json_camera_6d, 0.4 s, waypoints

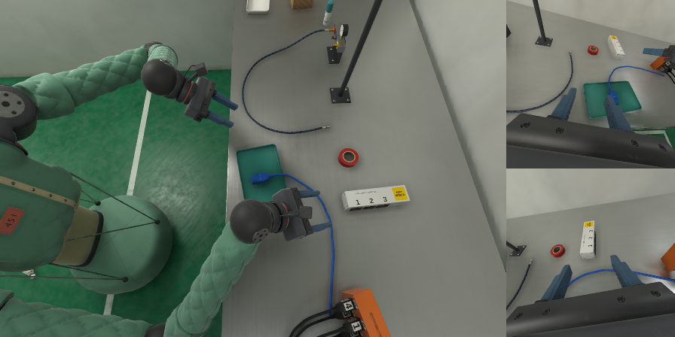R 168 102 650, 83 -2 56, 27 89 -36, 72. L -64 -154 745, 82 36 44, -17 89 -42, 52. Camera 797, -4 -39 -92
{"right": {"position": [0.168, 0.102, 0.650], "rotation": [0.495, -0.448, -0.745, 0.271, 0.894, -0.358], "gripper": 0.072}, "left": {"position": [-0.064, -0.154, 0.745], "rotation": [0.541, -0.273, -0.795, -0.170, 0.891, -0.421], "gripper": 0.052}}

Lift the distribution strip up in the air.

{"right": {"position": [0.277, 0.086, 0.751], "rotation": [0.608, -0.368, -0.703, 0.096, 0.913, -0.396], "gripper": 0.072}, "left": {"position": [-0.036, -0.108, 0.759], "rotation": [0.638, -0.324, -0.698, 0.038, 0.919, -0.392], "gripper": 0.052}}
